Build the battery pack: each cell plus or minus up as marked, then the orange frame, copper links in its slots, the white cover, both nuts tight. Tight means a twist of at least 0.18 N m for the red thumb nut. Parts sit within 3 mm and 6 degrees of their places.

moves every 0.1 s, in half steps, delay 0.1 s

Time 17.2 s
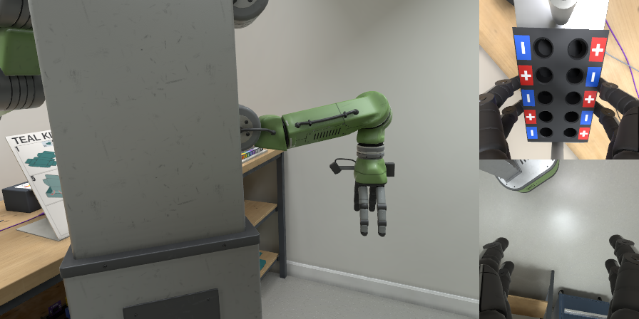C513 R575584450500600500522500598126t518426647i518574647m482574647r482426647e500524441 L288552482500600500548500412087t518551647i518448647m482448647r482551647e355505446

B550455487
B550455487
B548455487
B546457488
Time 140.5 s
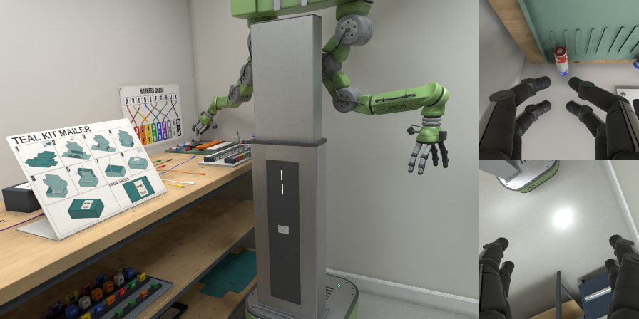C513 R664584553500600500586500550126t518426647i518574647m482574647r482426647e606524602 L425574799442570542444503417022t519519646i518481646m482482646r482518646e497514706

hold
hold
hold
hold
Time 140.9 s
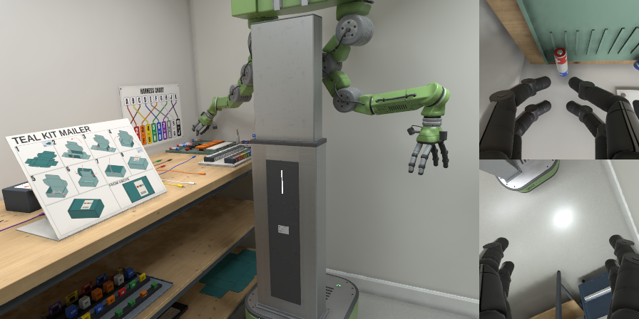C513 R664584553500600500586500550126t518426647i518574647m482574647r482426647e606524602 L425575799442569543444504417022t519519646i518481646m482482646r482518646e497515706

L501498496
hold
L501498496
hold
hold
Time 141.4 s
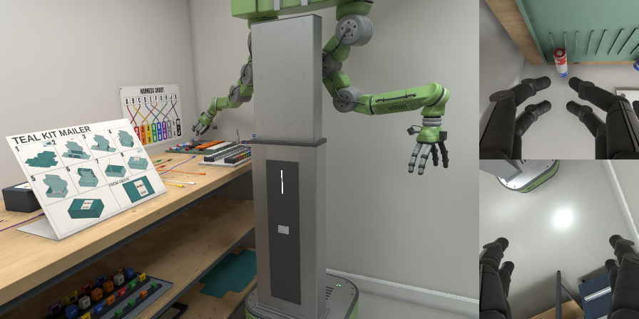C513 R664584553500600500586500550126t518426647i518574647m482574647r482426647e606524602 L425575799442569543444504417022t519519646i518481646m482482646r482518646e497515705

L501508498
L501518498
L502526499500502500500
L502530499
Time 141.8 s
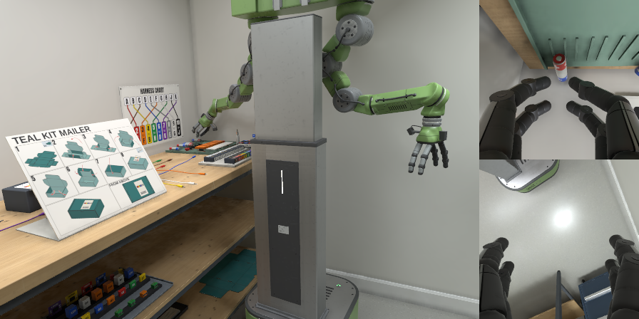C513 R664584553500600500586500550126t518426647i518574647m482574647r482426647e606524602 L425579799442569543443504418022t519519646i518481646m482482646r482518646e497514706

L502530499
L502522499
L501514496
L501506496
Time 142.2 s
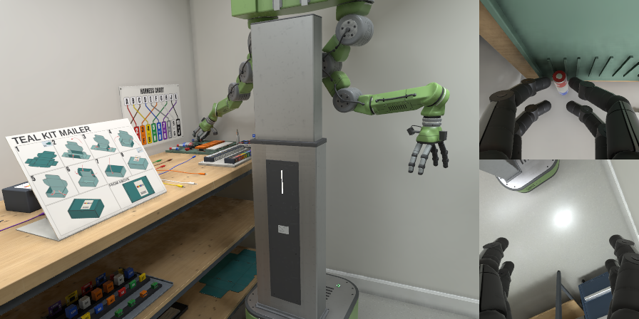C513 R664584553500600500586500550126t518426647i518574647m482574647r482426647e606524602 L426584799442569543443504418022t519519646i518481646m482482646r482518646e496512708

L501502496
hold
Lm500499501
Lt500499501i500502501m500501501r500498501
Lt500496500i500504500m500504500r500496500
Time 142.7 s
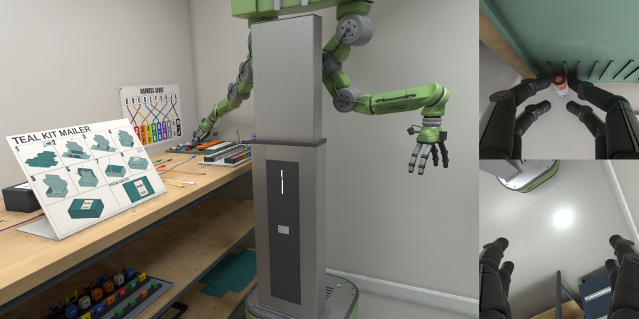C513 R664584553500600500586500550126t518426647i518574647m482574647r482426647e606524602 L426585799442569543443504418020t518518646i518482646m482481647r482518646e495512709

Li500505500m500505500r500496500
Lt500498500i500505500m500506500r500495500
Lt500501500i500501500m500505500r500495500
Lm500505500r500495500
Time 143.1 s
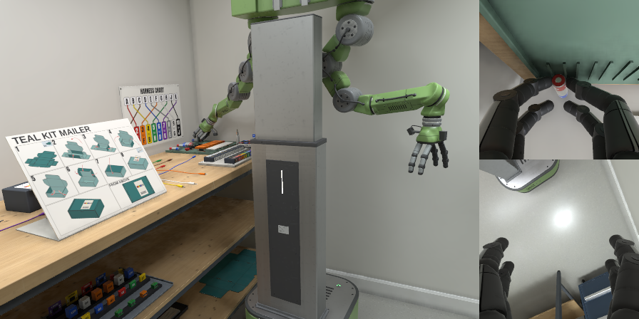C513 R664584553500600500586500550126t518426647i518574647m482574647r482426647e606524602 L426585799442570543443504418016t518516646i518484647m482487647r482513647e495512709

Li500500499m500505500r500495500
Lm500505500r500495500
Lm500505500r500495500
Li500502499m500501499r500499499
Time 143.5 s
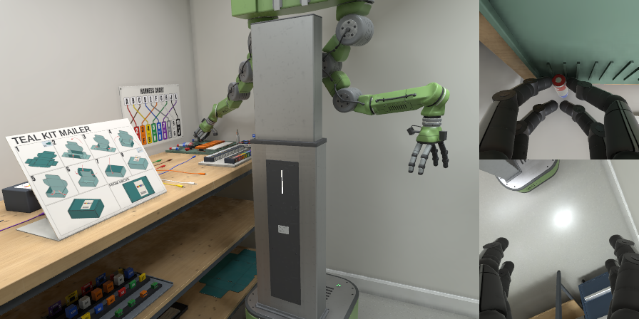C513 R664584553500600500586500550126t518426647i518574647m482574647r482426647e606524602 L426585799442570543443504418017t518516646i518483647m482492647r482508647e495512709

Lt500489495i500518492m500517491r500484491
Lt500477489i500534482m500531479r500469480
Lt500474486i500537478m500535475r500466476
L503494497t500480491i500528486m500527484r500474484
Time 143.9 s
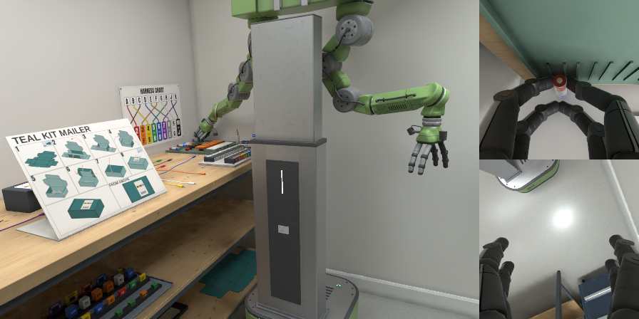C513 R664584553500600500586500550126t518426647i518574647m482574647r482426647e606524602 L426585799442570543443504418012t518515645i518487645m482495645r482505645e495512709

L505490495t500486494i500518492m500518490r500483490
L508484494i500518493m500518491r500483491
L508476494
L508476494t500486494
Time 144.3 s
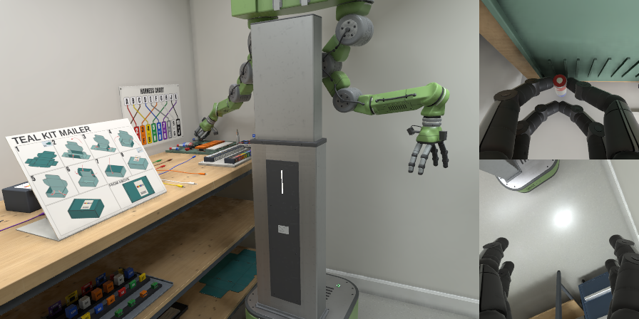C513 R664584553500600500586500550126t518426647i518574647m482574647r482426647e606524602 L427582798443570543443504418013t518515646i518486646m482495645r482505645e497515706

L505478495
L503486497
hold
hold
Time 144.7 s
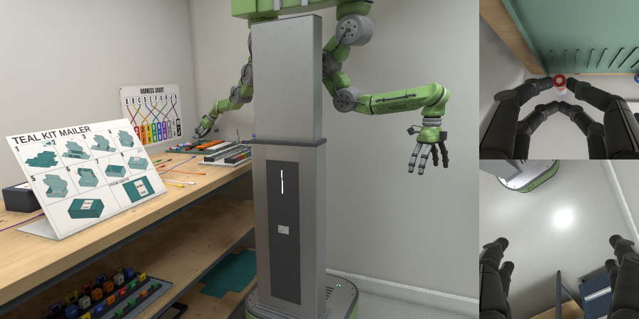C513 R664584553500600500586500550126t518426647i518574647m482574647r482426647e606524602 L427579798442570543443504418013t518515646i518486646m482495645r482505645e498516705

hold
L503486497
L503470497
L501450498
L501438496
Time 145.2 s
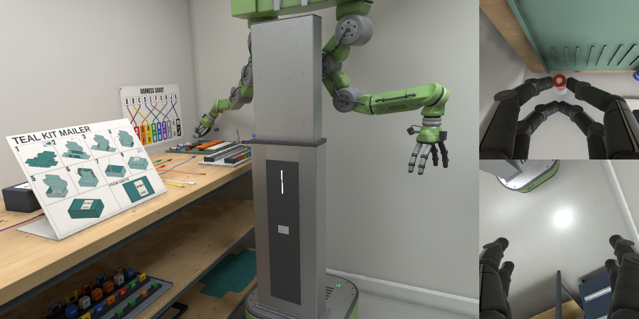C513 R664584553500600500586500550126t518426647i518574647m482574647r482426647e606524602 L428576798443570543443504418013t518515646i518486646m482495645r482505645e499517703

L506428491499500498500
L516426486498498491500t500485493i500521490m500520488r500480489
L533426472495494482500t500482491i500526487m500524485r500476486
L548430459493492473500t500479490i500530484m500528482r500472483
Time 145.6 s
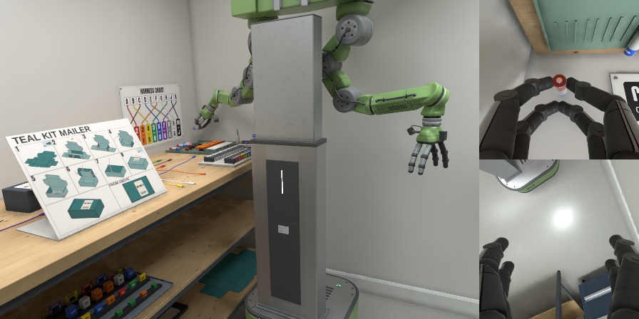C513 R664584553500600500586500550126t518426647i518574647m482574647r482426647e606524602 L430561796445573542444506417012t518514646i518486646m482495645r482505645e501516701

Re500498500 L557438451492490467500t500476488i500533481m500531479r500469479e505496491
L562450446489488464500t500473485i500537477m500535474r500466475
L563464444488490461500t501471483i500540474m500538471r500463472
L563476444490490462500
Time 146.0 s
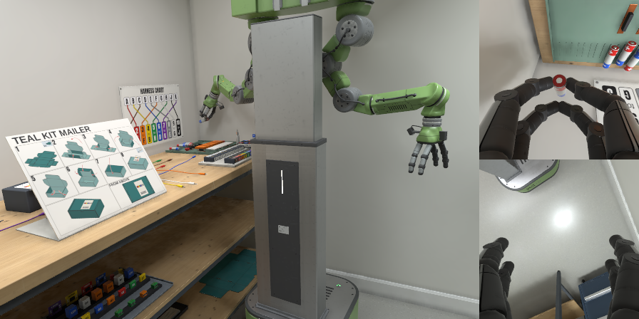C513 R664584553500600500586500550126t518426647i518574647m482574647r482426647e606524602 L443549785462586533452513413011t518514645i518486646m482495645r482505645e502515698

L563484444490488462500
L563490444488488461500t500472483
L563494444488490461500
L563496444488490461500
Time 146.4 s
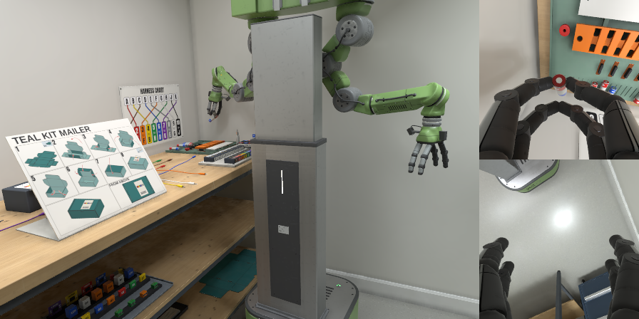C513 R664584553500600500586500550126t518426647i518574647m482574647r482426647e606524602 L458546774485596525463518409011t519513645i518486646m482496645r482505645e502512694

L563498444488488461500
L563498444490488462500
L565500443490490460500e506486471
L565502443488490460500
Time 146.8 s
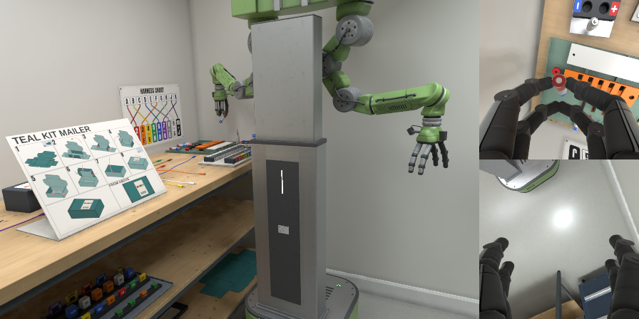C513 R664584553500600500586500550126t518426647i518574647m482574647r482426647e606524602 L470546763506598518474519405011t519513645i518486646m482496645r482505645e504509689

L563506444488488461500
L563512444488488461500
L565518445488490460500
L565526443488490460500
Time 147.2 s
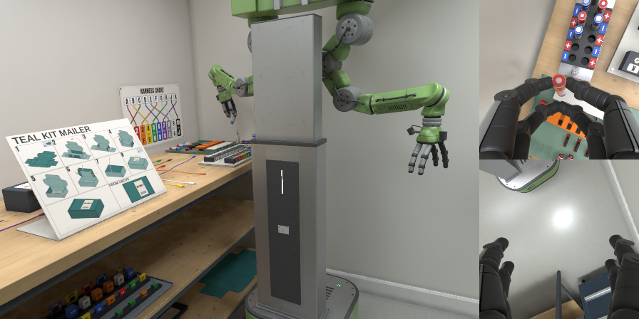C513 R664584553500600500586500550126t518426647i518574647m482574647r482426647e606523602 L486547750535593512488517402011t519513645i518486646m482496645r482505645e507506679

L565538443488488461500
L563550444490488462500
L554558453490492466500
L543562462493494473500t499474486i501538477m500535475r500466475
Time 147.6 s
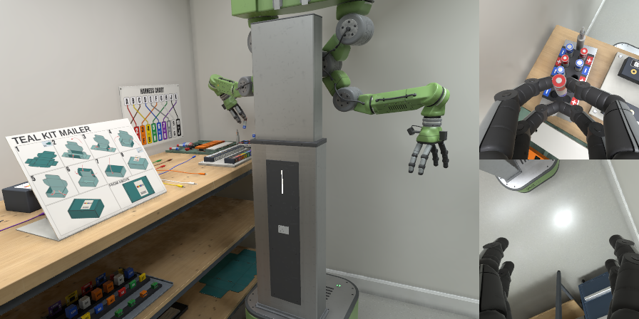C513 R664584553500600500586500550126t518426647i518574647m482574647r482426647e606523602 L501556738558581510500512401011t519513645i518486646m482496645r482505645e511508671

L525560478496496484500t499480490i501530484m500528482r500473483
L511554491498498493500t500486494i501521490m500520489r500481489
L503540497i501521490
L501526498t500483492i501526487m500524486r500476486
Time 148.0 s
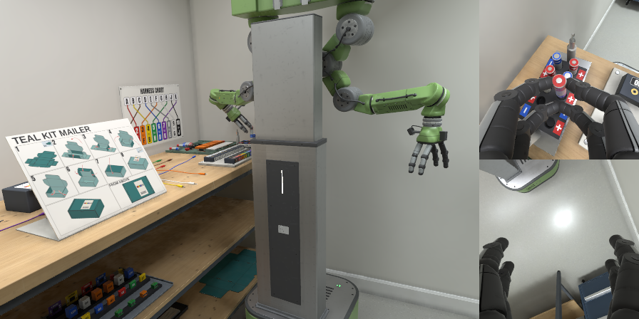C513 R664584552500600500586500550126t518426647i518574647m482574647r482426647e606523602 L506567735566575509504509400012t518514645i518486646m482495645r482505645e512513669

L500512500t500483492i501524488m500523486r500477487
Lt500487495i501519492m500518491r500482491
L501498498i501519492
Li501519492
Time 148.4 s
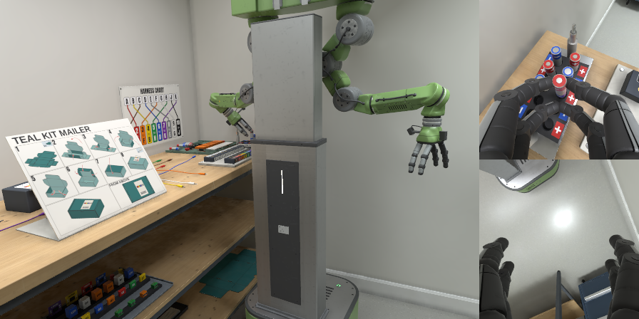C513 R664584553500600500586500550126t518426647i518574647m482574647r482426647e606523602 L506571735566575509504508400012t518514646i518486646m482495645r482505645e512514669

Lt500486494i501519492m500518490
L500500500
L500504500501500498500
L498508499499500498500
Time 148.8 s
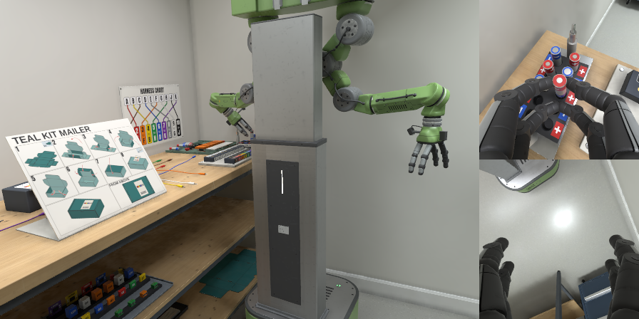C513 R664584553500600500586500550126t518426647i518574647m482574647r482426647e606523602 L506571735566574509504509400012t518515646i518486646m482495645r482505645e512515669

L498514499499500498500
L501518498
L501518498
L501518498
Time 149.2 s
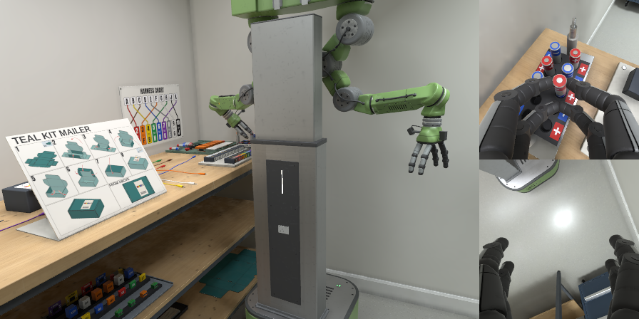C513 R664584553500600500586500550126t518426647i518574647m482574647r482426647e606523602 L506574735567574508504508400012t518515646i518486646m482495645r482505645e511516670

L501520498
L501516498
L500510500
hold
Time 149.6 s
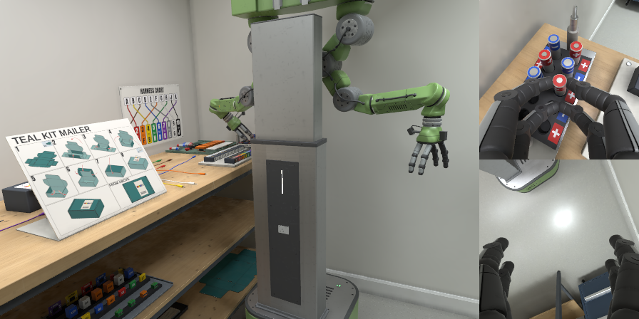C513 R664584553500600500586500550126t518426647i518574647m482574647r482426647e606523602 L506578735567574508504508400012t518515646i518486646m482495645r482505645e511518670

hold
L501500498
hold
Lt500489495i501514494m500514493r500486493
Lt500496499i500505499m500505498r500495498
Lt500501500i500499500m500499500r500501500
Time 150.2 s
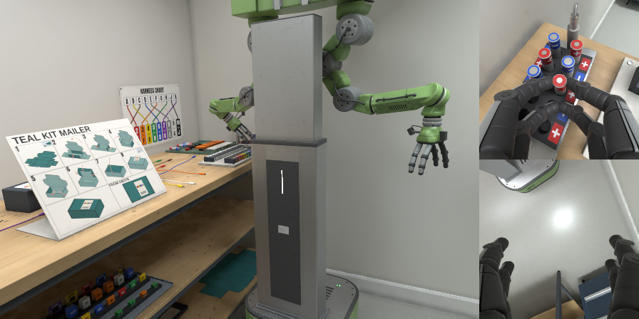C513 R664584553500600500586500550126t518426647i518574647m482574647r482426647e606523602 L506579735567574508504508400013t518515646i518486646m482495645r482506645e511518670

Lt500502500i500499500m500499500r500501500
Lt500502500i500499500m500498500r500502500
Lt500502500i500498500m500498500r500502500
Lt500505500i500495500m500494500r500507500
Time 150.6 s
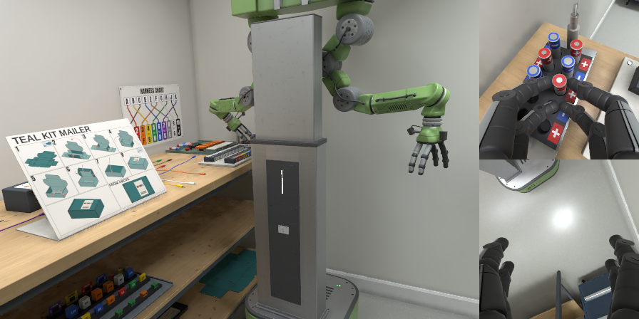C513 R664584553500600500586500550126t518426647i518574647m482574647r482426647e606523602 L506579735567574508504508400018t518517646i518483646m482492646r482508646e511518670

Li500495500m500489500r500510500
Lt500502500r500510501
Lt500499500i500499500m500492501
L500498500i500501500
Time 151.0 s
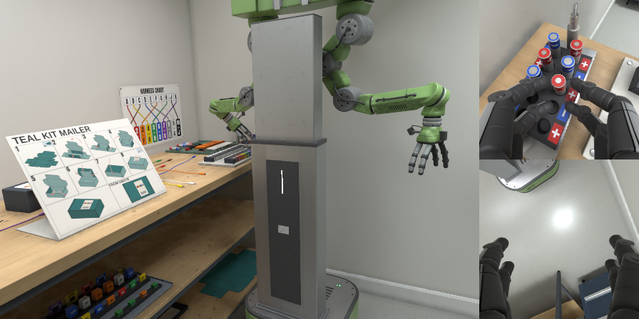C513 R664584553500600500586500550126t518426647i518574647m482574647r482426647e606523602 L506579735567574508504508400026t518521646i518479646m482483646r482517646e511518670

L500488500r500503500
L501476498r500502500
L501458498
L496442501t500501500m500501500
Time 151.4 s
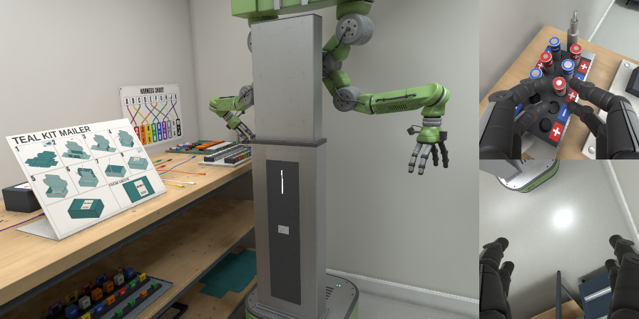C513 R664584553500600500586500550126t518426647i518574647m482574647r482426647e606523602 L506574735567574509504508400024t518520646i518480646m482480647r482520646e511515670

L477432510502502509500t500497499i500505499m500506498r500495499
L455430521504504518500t500499500i500501500m500501500r500499500
L431434533505508528500t500496499i500506498m500507498r500494498
L414446541505510535500t500501501i500499501m500498501r500501501
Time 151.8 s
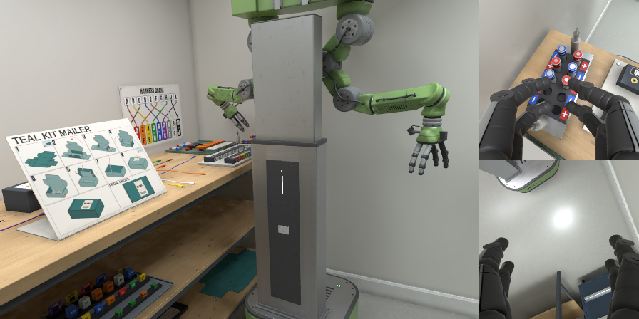C513 R664584552500600500586500550126t518426647i518574647m482574647r482426647e606523602 L498561738560580509501510401020t518518646i518482646m482483646r482518646e510510672

L406462543506510539500
L404476542507510541500i500497501m500496501
L402486540507510543500
L400494539508510548500
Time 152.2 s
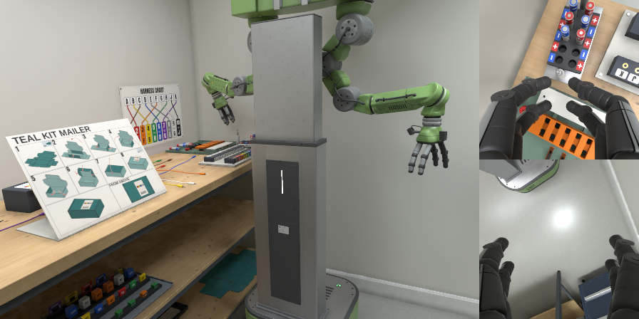C513 R664584553500600500586500550126t518426647i518574647m482574647r482426647e606523602 L477554747535593509490513401021t518519647i518482647m482482647r482518647e503505681

L399502535509512550500
L396508532509512552500
L393514529510512555500
L391518527512514557500
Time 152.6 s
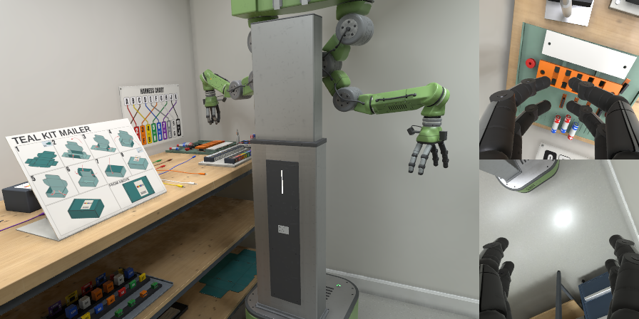C513 R664584553500600500586500550126t518426647i518574647m482574647r482426647e606523602 L450556756497599513475512404022t518519647i518481647m482481647r482518647e498512688

L393528519511514559500
L399538512511514559500
L418542505509512550500
L435546501507510541500
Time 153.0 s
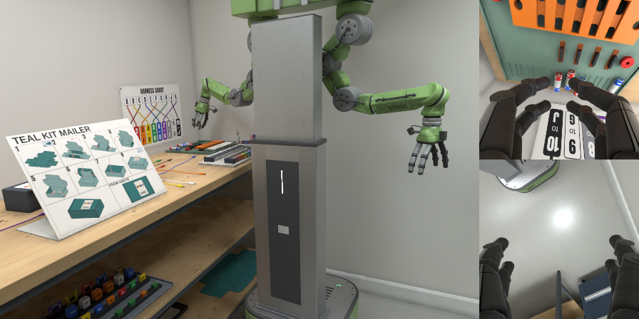C513 R664584553500600500586500550126t518426647i518574647m482574647r482426647e606523602 L428563760462590522462506408022t518519647i518481647m482481647r482518647e499521687

L451550499507508535500
L459550497507508529500
L470544496504506522500
L480532497504504518500
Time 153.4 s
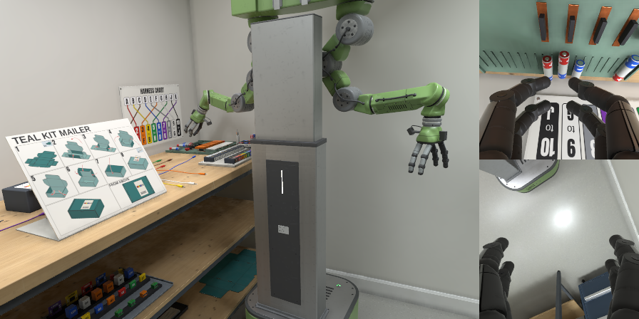C513 R664584553500600500586500550126t518426647i518574647m482574647r482426647e606523602 L419571760447580527456501410022t518519647i518481647m482481647r482518647e500525684

L491518495
hold
L501500496
hold
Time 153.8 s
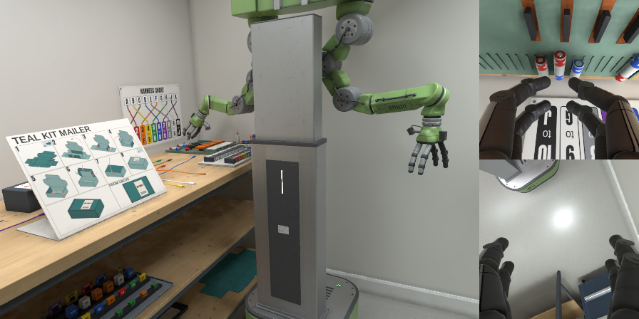C513 R664584553500600500586500550126t518426647i518574647m482574647r482426647e606523602 L416575760443577529455500411022t518519647i518481647m482481647r482518647e501527682

L501500498
L502508499
L505516497
L505526495
L505534495
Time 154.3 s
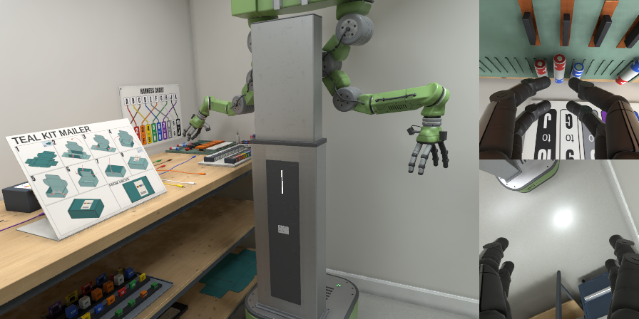C513 R664584553500600500586500550126t518426647i518574647m482574647r482426647e606523602 L417577760443577529455500411022t518519647i518481647m482481647r482518647e501528682

L505532497
L502524499
L498514501
L494508500
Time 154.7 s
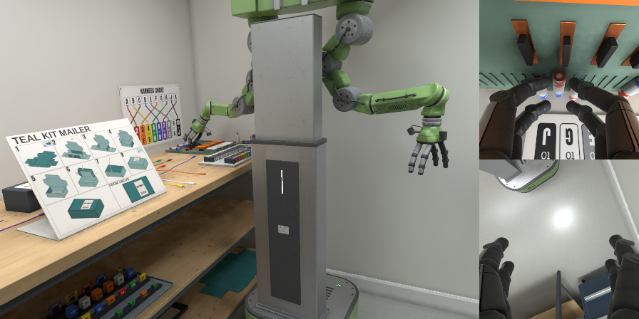C513 R664584553500600500586500550126t518426647i518574647m482574647r482426647e606523602 L417584760443577529455500411022t518519647i518481647m482481647r482518647e501529682

L493502502
L496500501
L501500498
L503500497
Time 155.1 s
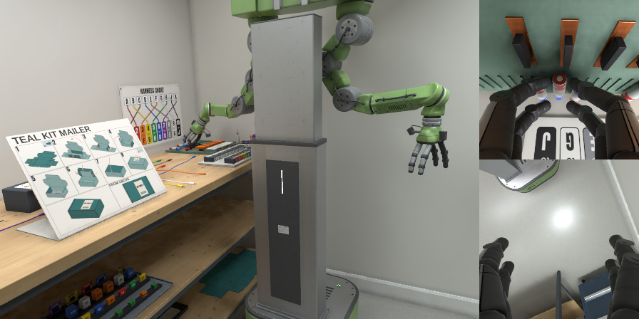C513 R664584553500600500586500550126t518426647i518574647m482574647r482426647e606523602 L416585760443577529455500411021t518519647i518481646m482481647r482518647e500528683

hold
Lt501500500
Lt500497500i500502500m500503500r500497500
Lt500495500i500505500m500505500r500495500
Lt500495500m500505500r500495500
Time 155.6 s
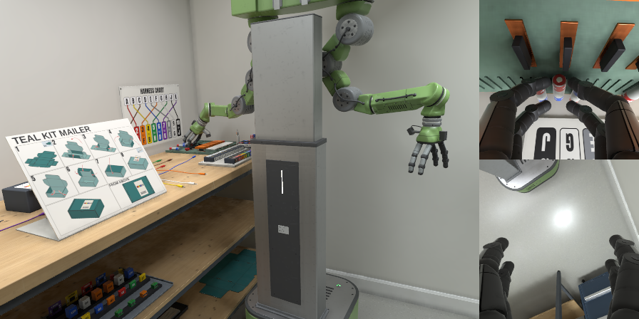C513 R664584553500600500586500550126t518426647i518574647m482574647r482426647e606523602 L416585760443577529455500411018t518516647i518483646m482483647r482516647e501528683

Lt500495500i500505500m500505500r500494500
Lt500501500i500500499m500505500r500494500
Lm500505500r500494500
Lm500505500r500494500
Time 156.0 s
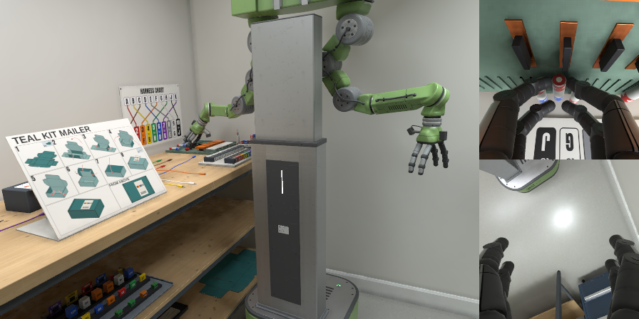C513 R664584553500600500586500550126t518426647i518574647m482574647r482426647e606523602 L416585760443577529455500411016t518516647i518483647m482488647r482511647e501528683

Lm500505500r500494500
Li500499501m500505500
Lt500493498i500508498m500508496r500492496
Lt500484494i500520492m500519489r500481489
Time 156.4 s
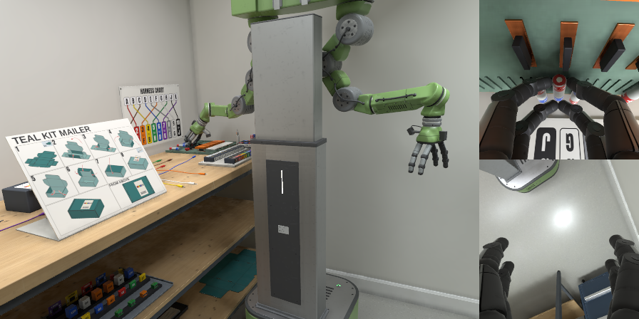C513 R664584553500600500586500550126t518426647i518574647m482574647r482426647e606523602 L416585760443577529455500411016t518516647i518484646m482493647r482506647e501528683

Lt500483493i500522490m500522487r500478487
Lt500484493i500522490m500522488r500478487
L502494499t500484492i500523489m500522488r500477487
L502488499t500483492i500524489m500523487r500477486
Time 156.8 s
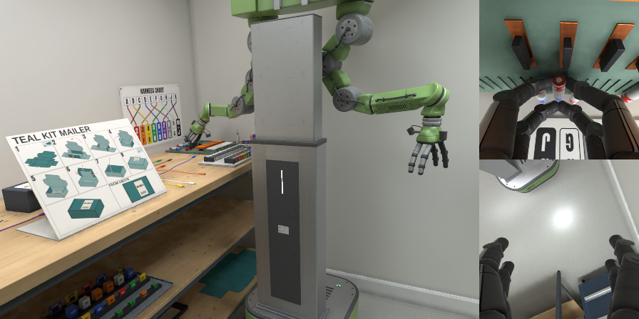C513 R664584553500600500586500550126t518426647i518574647m482574647r482426647e606523602 L416585760443577529455500411012t518513646i518485646m482494646r482504646e501528683

L502480499i500525488m500524487r500476486
L501474498t500482492i500526488m500525486r500475485
L501476498t500482491i500527487m500525485
L501482498t500481491m500526485r500474484
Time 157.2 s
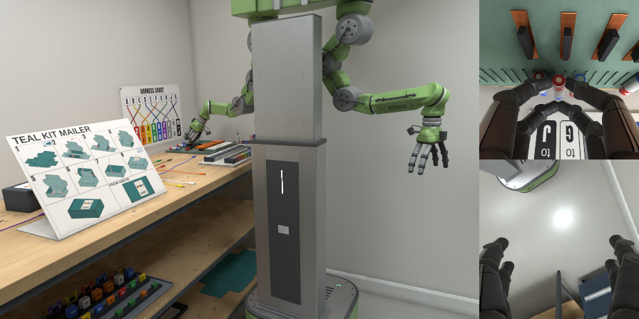C513 R664584553500600500586500550126t518426647i518574647m482574647r482426647e606523602 L416581760443577529455500411012t518513646i518485646m482494646r482504646e501528682

Li500528486m500527484r500473483
Lt500480490i500529485m500528483r500472482
Lt500479490r500471482
Lt500479489i500530484m500529482r500471481
Lt500478489i500531483m500530481r500470480
Li500532482m500530480r500469479
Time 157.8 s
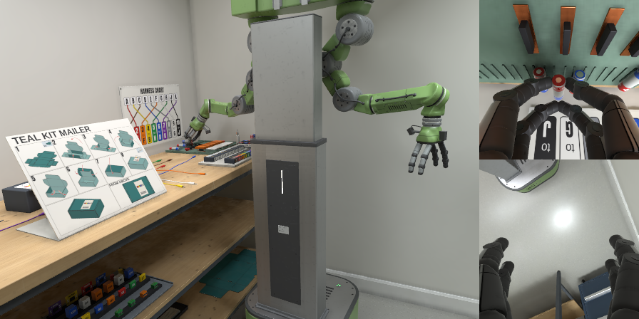C513 R664584553500600500586500550126t518426647i518574647m482574647r482426647e606523602 L416580760443577529455500411012t518513646i518485646m482494646r482504646e501528682

L501496498t500477488i500533482m500531480
Li500534481m500532479r500468478
L502496501t500476487m500532478r500467477
Li500535480m500533478
Lt500475486i500536479m500534477r500466476
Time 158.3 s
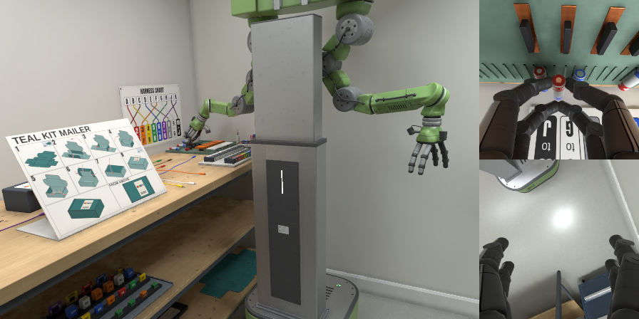C513 R664584553500600500586500550126t518426647i518574647m482574647r482426647e606523602 L416580760443577529455500411011t518513646i518485646m482495646r482504646e501528683

Li500536478m500534476r500465475
L505492495501498498500t500474485i500537477m500535474r500464473
L515482492502496492500t500473485i500538477m500536474
L531468486500494484500i500539476m500537473r500463472e506502493
L547450478500490475500t500473484i500540475r500462471e505498495
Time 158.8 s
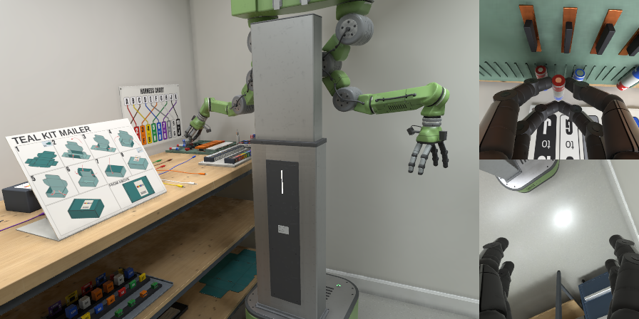C513 R664584553500600500586500550126t518426647i518574647m482574647r482426647e606523602 L418578760444578528457502410011t518512646i518485646m482495645r482504646e501528682

L557440474501486467500t500471482i500542472m500539469r500460468e503490497
L561440475499484465500
L563448474500486463500
L563456475498486462500
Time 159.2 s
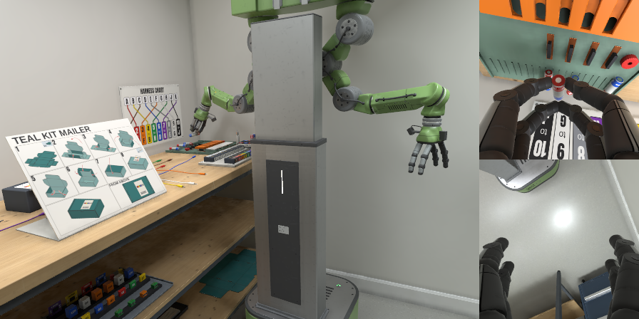C513 R664584553500600500586500550126t518426647i518574647m482574647r482426647e606523602 L430567755460588524467510406011t518512646i518485646m482495645r482504646e502526681

L562462477496486462500
L562468477496488462500
L564472478494490459500
L563474480494490459500
